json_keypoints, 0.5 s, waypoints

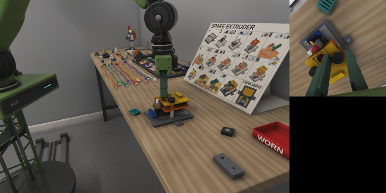R 774 -39 68, 0 0 -100, -15 99 0, 29. Base. Camera 846 -644 317, -21 90 -38, 98 20 -7
{"arm": {"points": [774.0, -39.2, 187.7, 777.2, -63.6, 67.7, 769.8, -14.8, 67.7]}, "base": [0.0, 0.0, 0.000]}

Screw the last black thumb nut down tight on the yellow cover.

{"arm": {"points": [773.5, -39.9, 187.7, 793.8, -53.3, 67.6, 753.3, -25.1, 67.8]}, "base": [0.0, 0.1, 0.000]}
